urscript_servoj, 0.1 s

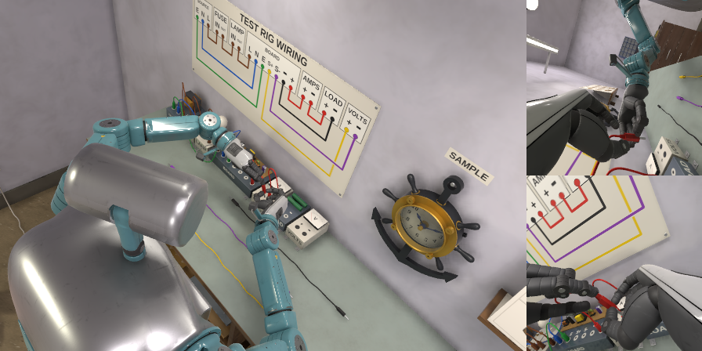R joints 49 7 -62 89 -6 -38 125, 563 147 166, 24 92 -31, 97 -25 0, 1, tips 17 35 106, 19 56 108, 6 45 65. L joints 67 53 -62 84 144 -53 -105, 552 166 208, 39 -58 -71, 20 81 -55, 12, tips 15 -28 124, 15 -67 125, 6 -43 74. Torso joints 296. Base. Camera -79 -393 1136, 52 44 -73, 75 -65 13
servoj([0.8489, 0.1170, -1.0882, 1.5586, -0.1106, -0.6646, 2.1883]) # right
rq_move(253) # right
set_thumb([0.017, 0.035, 0.106]) # right
set_index([0.019, 0.056, 0.108]) # right
set_middle([0.006, 0.045, 0.065]) # right
servoj([1.1631, 0.9231, -1.0754, 1.4714, 2.5089, -0.9324, -1.8376]) # left
rq_move(222) # left
set_thumb([0.015, -0.028, 0.124]) # left
set_index([0.015, -0.067, 0.125]) # left
set_middle([0.006, -0.043, 0.074]) # left
set_torso([0.296])
set_base([0.000, 0.000, 0.0000])

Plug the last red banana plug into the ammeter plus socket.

rq_move(255) # right
set_thumb([0.018, 0.037, 0.104]) # right
set_index([0.019, 0.053, 0.106]) # right
servoj([1.1521, 0.8791, -1.0805, 1.4388, 2.4908, -0.9182, -1.8524]) # left
rq_move(221) # left
set_thumb([0.016, -0.027, 0.124]) # left
set_index([0.015, -0.066, 0.125]) # left
set_middle([0.006, -0.043, 0.073]) # left
